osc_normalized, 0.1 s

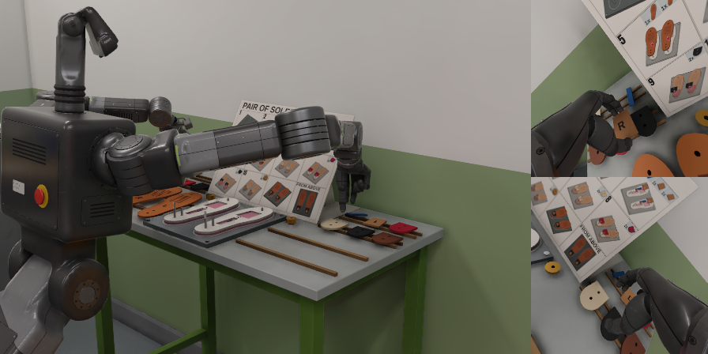R 619 -305 79, 0 0 -100, 91 42 0, 64, tips 15 7 124, 24 86 125, 6 86 125, -10 40 66, -21 39 59. L 615 296 66, 1 0 -100, -100 -3 -1, 50, tips 15 -15 125, 24 -79 125, 7 -79 125, -10 -42 56, -22 -41 51. Base. Camera -690 -1274 582, 70 67 -26, 69 -72 -1

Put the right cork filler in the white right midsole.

[0.122, -0.055, -0.015, 0.002, 0.002, -0.115, -0.34, 0.000, 0.000, 0.000, 0.000, 0.000, 0.000, 0.000, 0.000, 0.000, 0.000, 0.000, 0.000, 0.000, 0.000, 0.000, -0.097, -0.109, 0.013, 0.000, 0.000, 0.000, 0.27, 0.000, 0.000, 0.000, 0.000, 0.000, 0.000, 0.000, 0.000, 0.000, 0.000, 0.000, 0.000, 0.000, 0.000, 0.000, 0.000, 0.000, 0.000]
